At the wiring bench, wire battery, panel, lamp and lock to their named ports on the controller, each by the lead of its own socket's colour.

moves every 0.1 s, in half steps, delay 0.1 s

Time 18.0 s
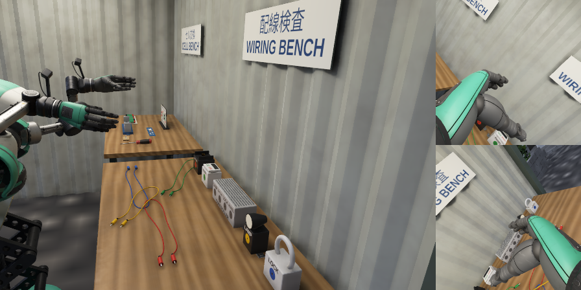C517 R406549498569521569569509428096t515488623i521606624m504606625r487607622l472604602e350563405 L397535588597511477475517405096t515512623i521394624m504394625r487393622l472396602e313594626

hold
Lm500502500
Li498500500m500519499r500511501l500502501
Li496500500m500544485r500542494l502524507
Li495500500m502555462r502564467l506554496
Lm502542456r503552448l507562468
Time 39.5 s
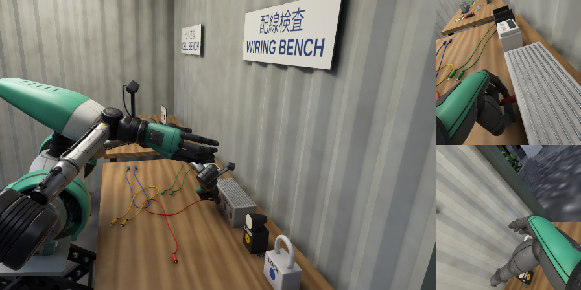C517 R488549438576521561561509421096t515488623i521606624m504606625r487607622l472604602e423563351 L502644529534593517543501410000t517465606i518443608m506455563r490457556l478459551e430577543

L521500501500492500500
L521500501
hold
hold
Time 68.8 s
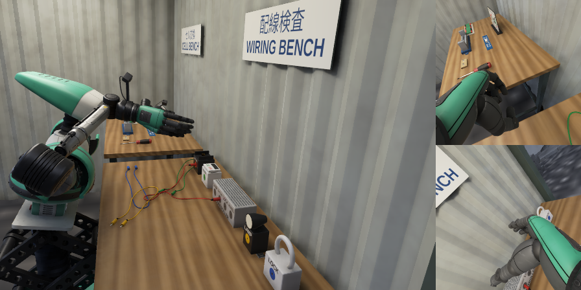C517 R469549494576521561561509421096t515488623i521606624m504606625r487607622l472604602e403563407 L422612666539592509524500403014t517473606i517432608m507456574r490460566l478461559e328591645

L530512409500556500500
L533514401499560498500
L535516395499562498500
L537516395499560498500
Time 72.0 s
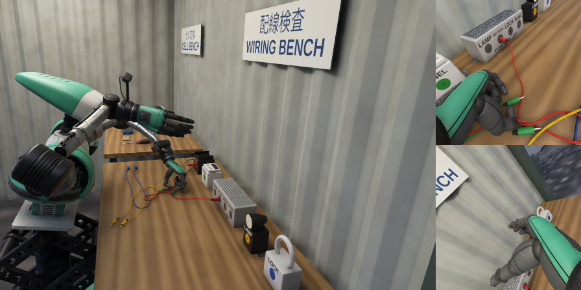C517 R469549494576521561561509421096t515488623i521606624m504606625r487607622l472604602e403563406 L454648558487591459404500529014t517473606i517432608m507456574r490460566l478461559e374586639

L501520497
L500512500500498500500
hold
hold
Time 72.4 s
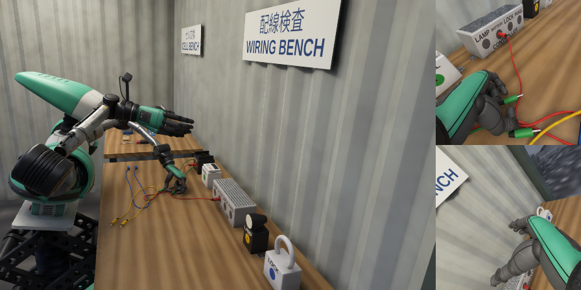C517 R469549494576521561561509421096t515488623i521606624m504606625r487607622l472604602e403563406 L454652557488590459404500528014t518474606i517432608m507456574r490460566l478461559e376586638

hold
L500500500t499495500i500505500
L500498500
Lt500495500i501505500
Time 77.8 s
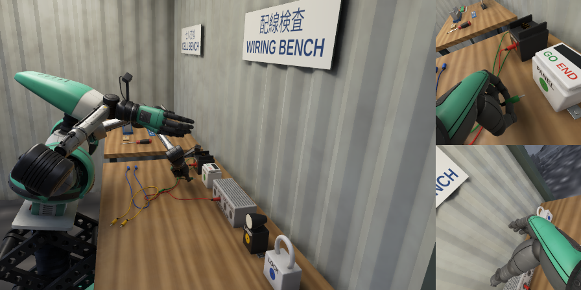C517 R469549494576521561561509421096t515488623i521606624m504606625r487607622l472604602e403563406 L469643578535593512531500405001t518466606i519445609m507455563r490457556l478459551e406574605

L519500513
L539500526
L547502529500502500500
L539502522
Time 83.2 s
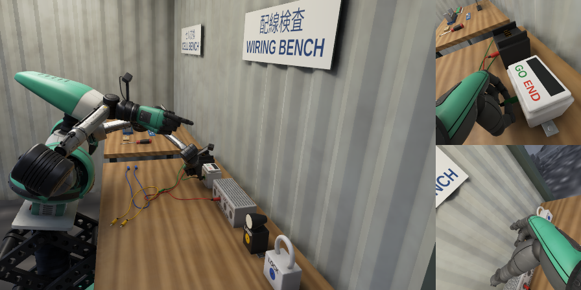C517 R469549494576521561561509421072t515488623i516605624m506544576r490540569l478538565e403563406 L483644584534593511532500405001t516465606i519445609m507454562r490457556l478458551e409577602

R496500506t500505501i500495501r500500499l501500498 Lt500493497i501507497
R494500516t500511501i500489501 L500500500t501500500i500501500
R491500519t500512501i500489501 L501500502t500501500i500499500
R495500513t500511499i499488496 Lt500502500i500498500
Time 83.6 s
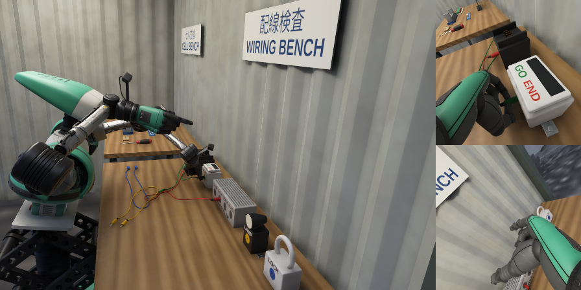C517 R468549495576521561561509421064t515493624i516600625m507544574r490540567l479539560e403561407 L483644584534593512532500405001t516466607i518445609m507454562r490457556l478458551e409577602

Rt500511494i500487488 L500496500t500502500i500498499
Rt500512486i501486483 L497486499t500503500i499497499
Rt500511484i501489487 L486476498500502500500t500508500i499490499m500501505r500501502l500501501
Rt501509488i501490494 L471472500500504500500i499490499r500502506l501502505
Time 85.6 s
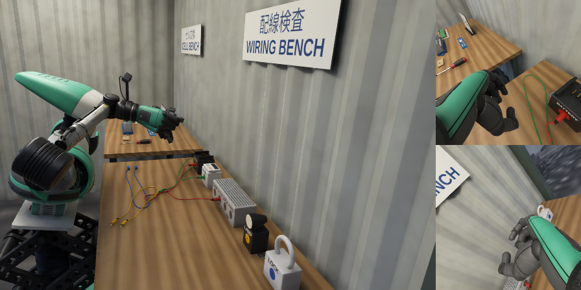C517 R468549497576521561561509421014t517526606i517567607m507544575r490540566l478539560e403560408 L440614636541591501504500400015t517474607i517432608m506456574r490460566l479461559e344577644

L468476568500506500500
L477484550500506500500
L486490531
hold
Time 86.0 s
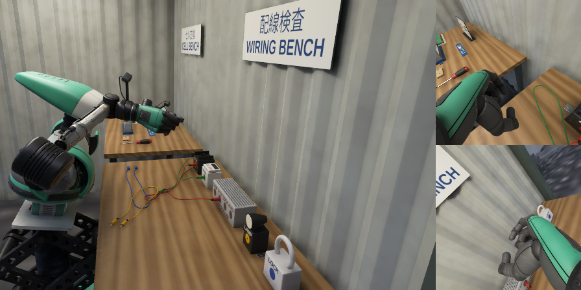C517 R468549497576521561561509421015t517526606i517568608m507544575r490540566l478539560e403560408 L434609650542591499499499400015t517474607i517432608m506456574r490460566l479461559e333586645

hold
hold
hold
hold
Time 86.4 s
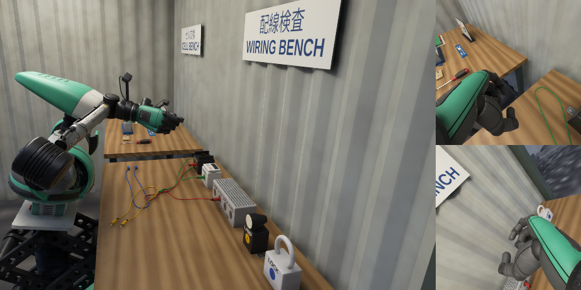C517 R468549497576521561561509421015t517526606i517568608m507544575r490540566l478539560e403560408 L433609652542591499498500400015t517474607i517432608m506456574r490460566l479461559e331587645

R499498498
R499496498
hold
hold
hold
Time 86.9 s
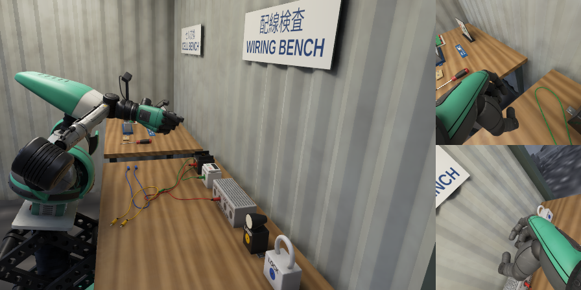C517 R468549496576521561561509421015t517526606i517568608m507544575r490540566l478539560e403560408 L433609652542591499498500400015t517474607i517432608m506456574r490460566l479461559e331587645

hold
R504494498502498499500
R509486496505498496500
R517476494509496491500
R523466492512494488500e496518486
R529454486515490484500e495526485
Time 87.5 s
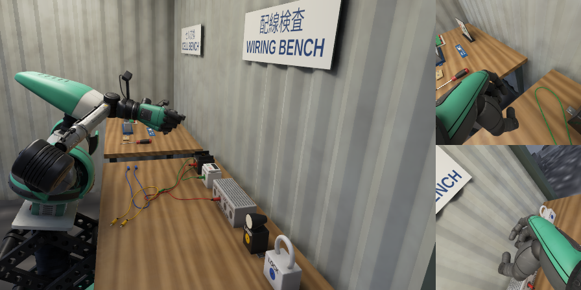C517 R469546496576518563562509422015t517526606i517568608m507544575r490540566l478539560e403561407 L433609652542591499498500400015t517474607i517432608m506456574r490460566l479461559e331587645

R532444478518488481500e496536482
R537438471520488477500e502544481
R541432465520486473500e502548481
R542430458518486467500e505554482
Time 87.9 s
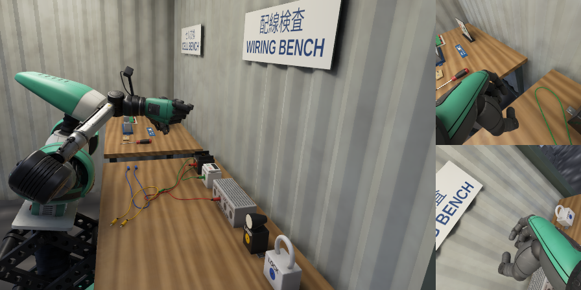C517 R476535492572501569569510428015t517526606i517568608m507544575r490540566l478539560e403568404 L433609652542591499498500400015t517474607i517432608m506456574r490460566l479461559e331587645

R542430452518486463500e508562483
R543436445514486460500e512568488
R542442443511486457500e518574492
R541454446507486455500
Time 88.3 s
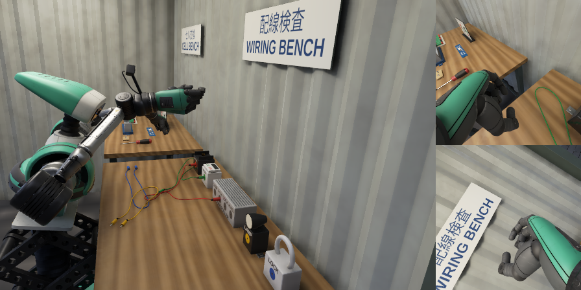C517 R484521483562476575577500436015t517526606i517568608m507544575r490540566l478539560e404579401 L433609652542591499498500400015t517474607i517432608m506456574r490460566l479461559e331587645

R540472453503484454500
R539494466495484456500e534584511 Le501500502
R537514485489484457500e541586521
R537534514483480455500
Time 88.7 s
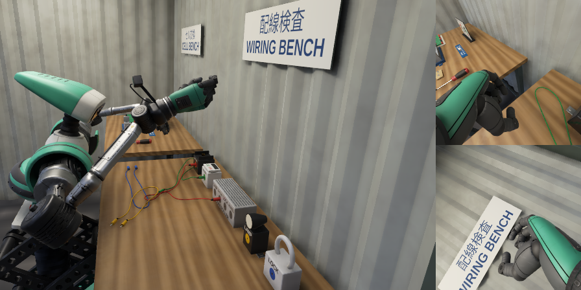C517 R492514474544459580580477444015t517526606i517568608m507544575r490540566l478539560e409594401 L433609652542591499498500400015t517474607i517432608m506456574r490460566l479461559e331587645

R540558543476478458500
R536580576470472459500
R528600613465466463500
R517616649463460464500e571558582
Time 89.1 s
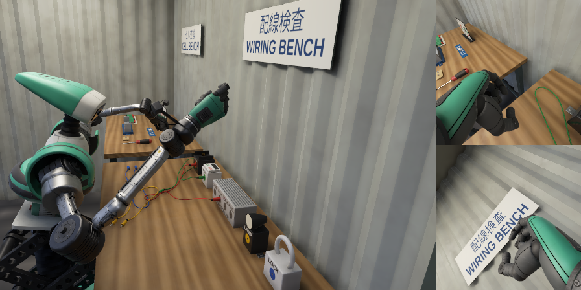C517 R498524481519463591575446462015t517526606i517568608m507544575r490540566l478539560e419609409 L433609652542591499498500400015t517474607i517432608m506456574r490460566l479461559e331587645

R497620678461454463500e575546595
R471622699461448463500e575530604
R444616705462444461500e571508604
R418614702461440459500e566492608
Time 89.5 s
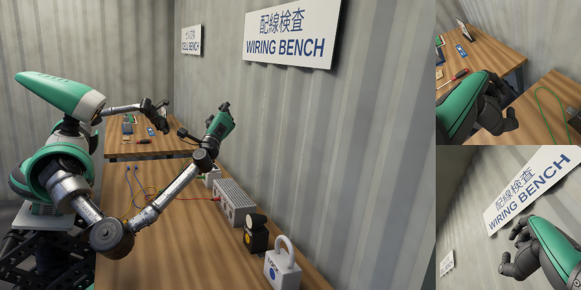C517 R496551521478492597561421507015t517526606i517568608m507544575r490540566l478539560e438619432 L433609652542591499498500400015t517474607i517432608m506456574r490460566l479461559e331587645

R397612690461438454500e558476610 L498498501
R379614671460436452500e549464610
R372616646460434448500e542454608
R372618617460434448500e533448604
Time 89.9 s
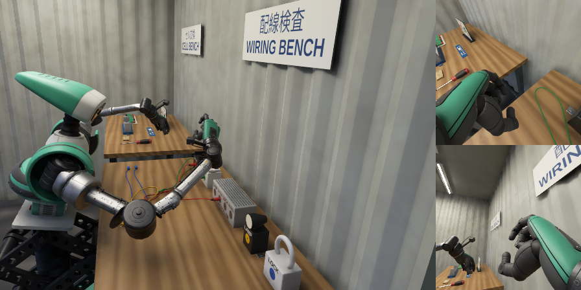C517 R477572554446523581528415544015t517526606i517568608m507544575r490540566l478539560e446615449 L433609652542591499498500400015t517474607i517432608m506456574r490460566l479461559e331586645

R381616586459436446500e522442600
R396612557458440449500e513440593
R416604533459442451500e504438589
R437596512460446452500e498440580
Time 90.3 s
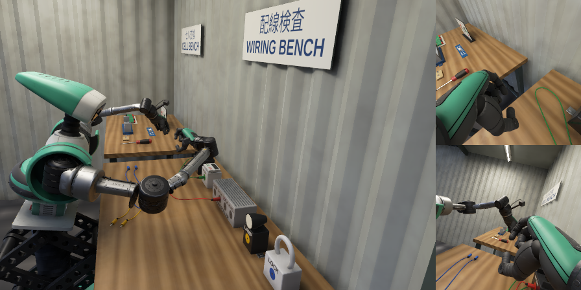C517 R452597573434564541474430566015t517526606i517568608m507544575r490540566l478539560e451605470 L433609652542591499498500400015t517474607i517432608m506456574r490460566l479461559e331587645

R456580496462450456500e493442574
R473568484463454460500e488446565
R487552477465460463500e486450560
R497538475468466469500e484456551
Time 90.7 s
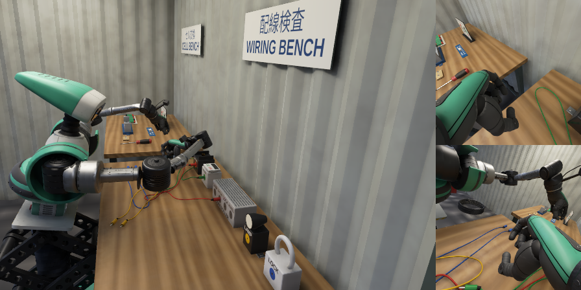C517 R443616572450587499433462564015t517526606i517568608m507544575r490540566l478539560e450594484 L433609652542591499498500400015t517474607i517432608m506456574r490460566l479461559e331587645

R503524474469472472500e483462543
R507516477474476477500e483468539
R509508481480482481500e487474528
R508506483485486487500e490482520
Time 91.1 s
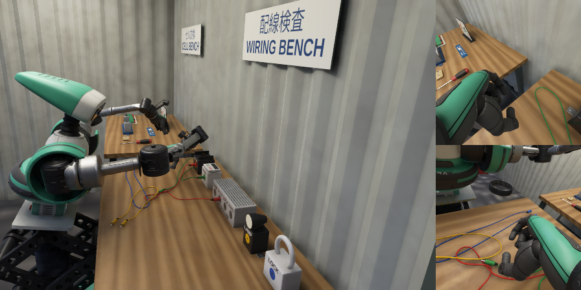C517 R444622566471592472416490553015t517526606i517568608m507544575r490540566l478539560e447586493 L433609652542591499498500400015t517474607i517432608m506456574r490460566l479461559e331587645

R506502489489492492500
R504500494494496496500
hold
hold
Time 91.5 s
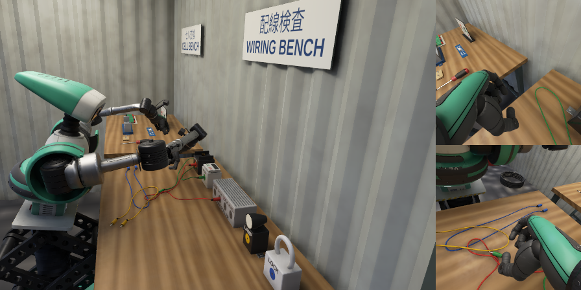C517 R445623563479591463412499548015t517526606i517568608m507544575r490540566l478539560e445583496 L433609652542591499498500400015t517474607i517432608m506456574r490460566l479461559e331587645

hold
R500512500
R500528500
R500548500
R500558500501500497500
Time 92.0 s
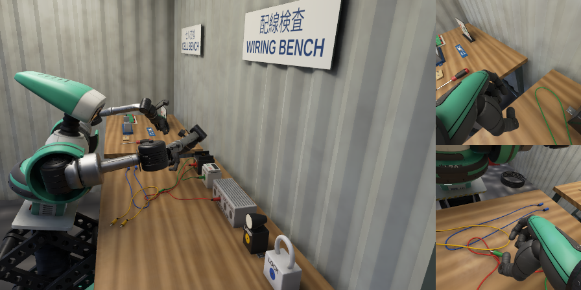C517 R445626563479590463412500548015t517526606i517568608m507544575r490540566l478539560e446585497 L433609652542591499498500400015t517474607i517432608m506456574r490460566l479461559e331587645

R500562500
R498558501
R498546501
R500532500
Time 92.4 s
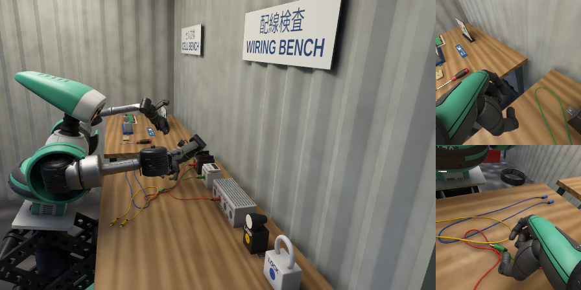C517 R445638563480591463412501548015t517526606i517568608m507544575r490540566l478539560e446590496 L433609652542591499498500400015t517474607i517432608m506456574r490460566l479461559e331587645

R500516500
hold
hold
hold
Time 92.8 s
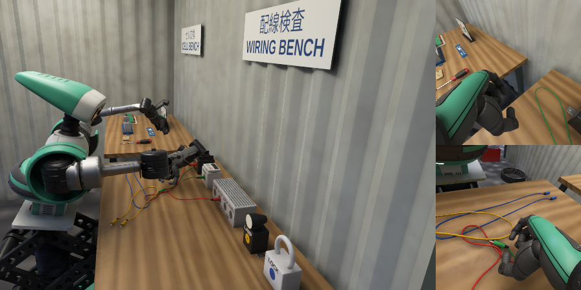C517 R445642563480591463412500548015t517526606i517568608m507544575r490540566l478539560e446592497 L433609652542591499498500400015t517474607i517432608m506456574r490460566l479461559e331587645

R496506502500498500500
R492516506
R487526510500496500500
R485532511500496500500
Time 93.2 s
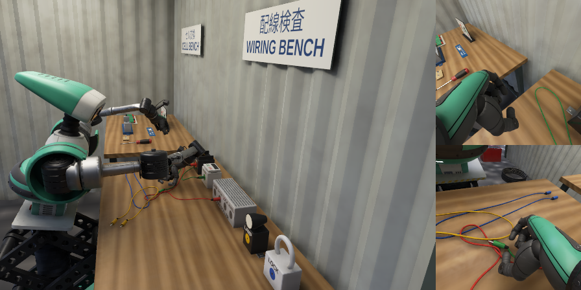C517 R444644564481591463412500547015t517526606i517568608m507544575r490540566l478539560e446592497 L433609652542591499498500400015t517474607i517432608m506456574r490460566l479461559e331587645

R487536510500494500500
R490536507
R495528504e497522508
R498518501500498500500e498520505
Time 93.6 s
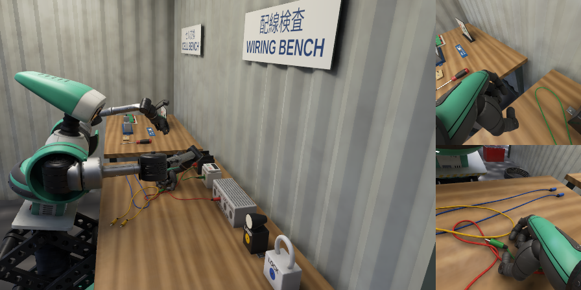C517 R442651566482591462410500544015t517526606i517568608m507544575r490540566l478539560e444596500 L433609652542591499498500400015t517474607i517432608m506456574r490460566l479461559e331587645

R498512501e499516503
hold
R500512500500500500500
Rt499501501i499501502
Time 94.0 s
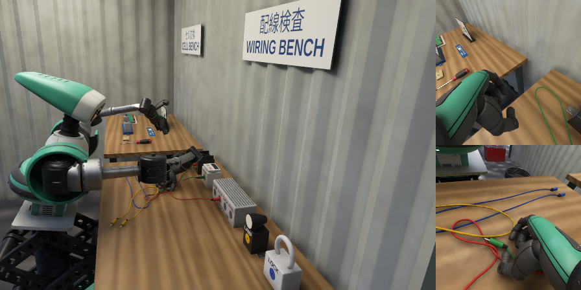C517 R442652566482591462410500543014t518526606i518567606m507544575r490540566l478539560e444598501 L433609652542591499498500400015t517474607i517432608m506456574r490460566l479461559e331587645

hold
R499508498t498501501i498502502
R498506496
R497504493
R492504488i499502502
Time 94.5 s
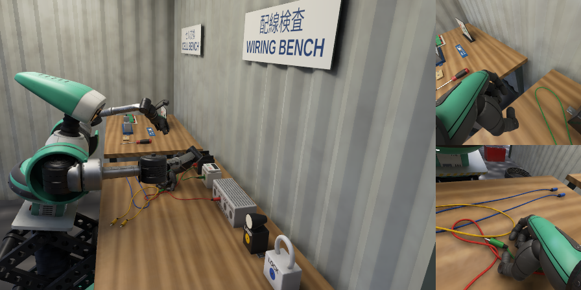C517 R442651566482591463410500543014t517526606i517567607m507544575r490540566l478539560e445598500 L433609652542591499498500400015t517474607i517432608m506456574r490460566l479461559e331587645

R491504485
R491504480i499502502
R492504482
R495506485
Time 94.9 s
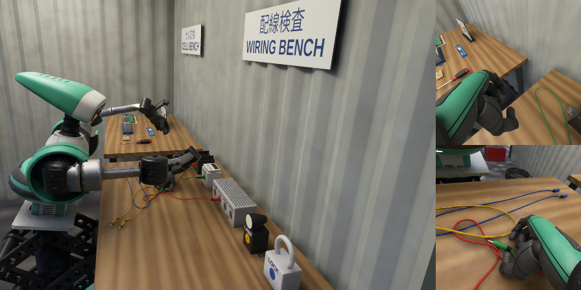C517 R440651564482591462410500543014t516527606i517568608m507544575r490540566l478539560e446598497 L433609652542591499498500400015t517474607i517432608m506456574r490460566l479461559e331587645

hold
Rt501500501
hold
R499506494t502499501
hold
Rt502499501
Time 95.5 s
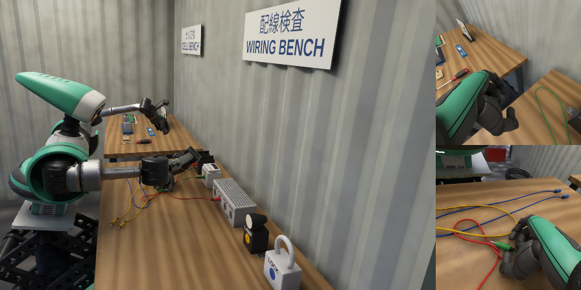C517 R440651563482591462410500543014t516527606i517568608m507544575r490540566l478539560e447598495 L433609652542591499498500400015t517474607i517432608m506456574r490460566l479461559e331587645

hold
R500504496t501505500i500495500
R502498495i501495500
R504496494i501495500
R505496496i501495500
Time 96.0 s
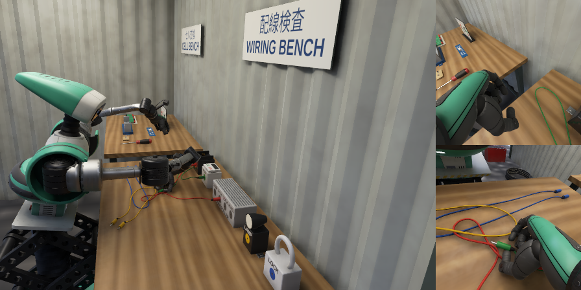C517 R440651562482591462410500543009t517530607i517565608m507544575r490540566l478539560e447597495 L433609652542591499498500400015t517474607i517432608m506456574r490460566l479461559e331587645

R503498496i500495500
R501500497t500501500i500495500
R502502499t500502500i500495500
R500504500t500503500i501495500
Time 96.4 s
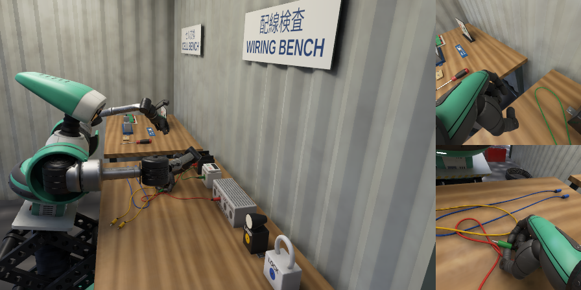C517 R441651562482591462410500543004t517533607i518559608m507544575r490540566l478539560e447597494 L433609652542591499498500400015t517474607i517432608m506456574r490460566l479461559e331587645

Rt500503500i500499500
R499504498t500501499i500497498m500500499r500500499
Rt501506496i502492495m500500497r500501498l501500498
Rt501511494i502488493r500500497l501500497
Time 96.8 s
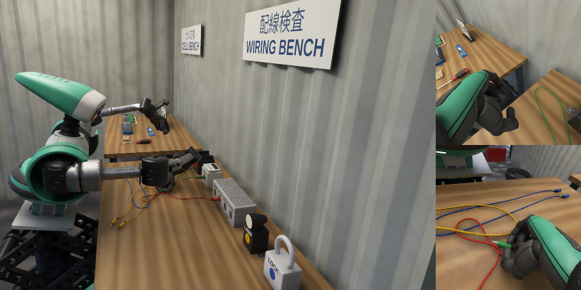C517 R441651562482591462410500543001t517534607i518557608m507544575r490540566l478539560e447597495 L433609652542591499498500400015t517474607i517432608m506456574r490460566l479461559e331587645

Rt501512494i502488493m500500497r500500497
Rm500500497r500500497l501500497
Rt502513493i497488493m500500497r500500497
Rm500500497r500500497l501500498
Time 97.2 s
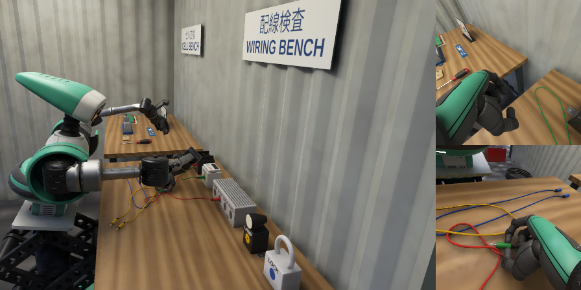C517 R441651561482591462410500543000t517534606i523555608m507544571r490540563l479539557e447598495 L433609652542591499498500400015t517474607i517432608m506456574r490460566l479461559e331587645

Rm500500497r500500497l500500498
hold
Rm500500497r500501497l500500498
R500498500
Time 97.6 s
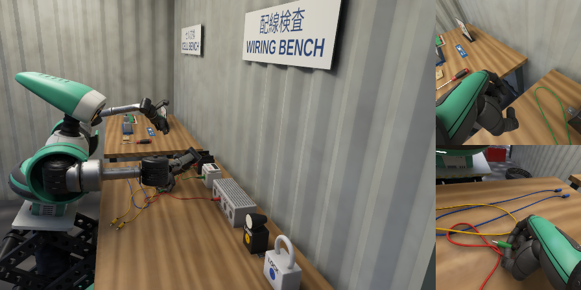C517 R441651562482591462410500543000t517535606i519556608m507544567r490540559l479539554e447597495 L433609652542591499498500400015t517474607i517432608m506456574r490460566l479461559e331587645

R500494500i503487493m500500497l500501498
R499480498500490500500
R499466494500480500500t501509496i502490495m500501498r499501499
R501450484500466500500t501506498i501493497l500501499
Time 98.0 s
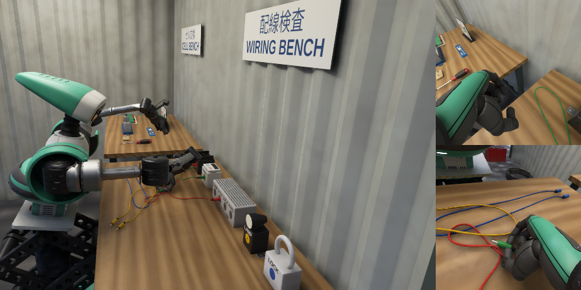C517 R441650561483591462409500541000t517535606i519555608m507544564r490541557l479540552e447597495 L433609652542591499498500400015t517474607i517432608m506456574r490460566l479461559e331587645

R503442470500456500500r500501499
R506440451500448500500t501507497i501493496r500502499l500501499
R511446433500444500500t501509496i502492495e506456480
R516456422500442500500t501510495i502490494l500501500e507446464
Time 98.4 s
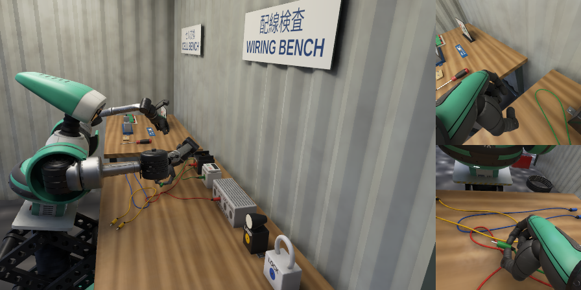C517 R442639556494591459401500515001t517534607i519555609m507545563r490542556l478541551e446591496 L433609652542591499498500400015t517474607i517432608m506456574r490460566l479461559e331587645

R521464417500440500500t501511494i502489493e506442462
R525476416499440503500t502512493e503438459
R531482415499440503500t502514493i502487492e498430457
R536488417499442503500i498487491e494434454
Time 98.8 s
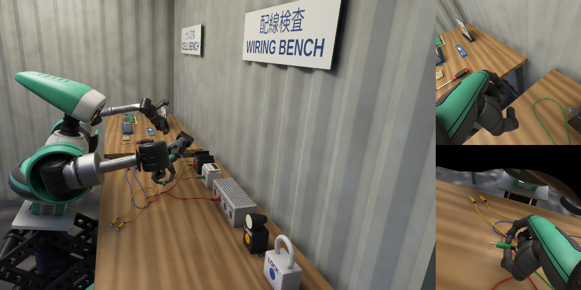C517 R446632540511592462403501474001t517534607i523555609m507545563r490543556l478542551e448580488 L433609652542591499498500400015t517474607i517432608m506456574r490460566l479461559e331587645

R542490419501442502500e492442451 Le497496499
R547494421501440502500e491446451
R552502423499440503500e484444452
R557502429498440501500e481444454
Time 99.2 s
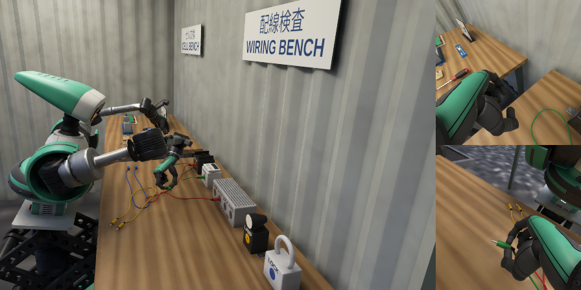C517 R454630524525592470422501438000t517535607i520555609m507545563r490543556l478542551e446568479 L433609652542591499498500400015t517474607i517432608m506456574r490460566l479461559e331586645

R561504432498442501500e483456449
R564506435501440502500e488472442
R568512437501440502500
R570514443501440502500
